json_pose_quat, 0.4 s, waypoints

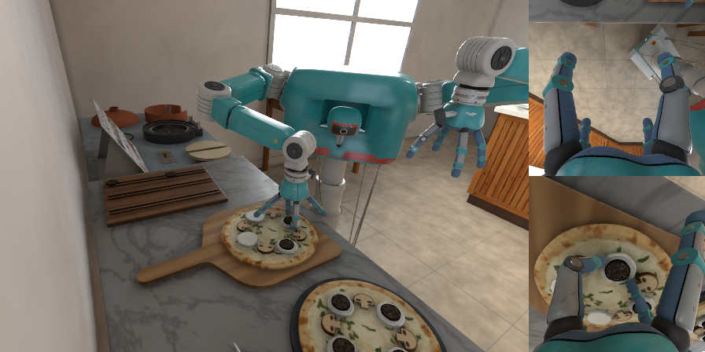R 438 -110 903, 0 0 -100, 94 35 0, 45, tips 0 -29 124, 96 0 109, 0 30 123, -96 0 109. L 435 217 1137, 0 0 -100, 0 -100 0, 126, tips 0 73 123, 73 0 123, 0 -73 123, -73 0 123. Base. Camera 1115 -53 1375, -87 -18 -46, -23 97 6
{"right": {"position": [0.438, -0.110, 0.903], "rotation": [0.001, 0.568, 0.823, -0.001], "gripper": 0.045, "thumb": [0.000, -0.029, 0.124], "index": [0.096, 0.000, 0.109], "middle": [0.000, 0.030, 0.123], "ring": [-0.096, 0.000, 0.109]}, "left": {"position": [0.435, 0.217, 1.137], "rotation": [0.000, 1.000, 0.000, -0.001], "gripper": 0.126, "thumb": [0.000, 0.073, 0.123], "index": [0.073, 0.000, 0.123], "middle": [0.000, -0.073, 0.123], "ring": [-0.073, 0.000, 0.123]}, "base": [0.000, 0.000, 0.000]}

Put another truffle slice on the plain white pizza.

{"right": {"position": [0.431, -0.132, 0.936], "gripper": 0.048, "thumb": [0.000, -0.032, 0.124], "middle": [0.000, 0.032, 0.123], "ring": [-0.095, 0.000, 0.109]}, "left": {"rotation": [0.000, 1.000, 0.000, 0.000]}}
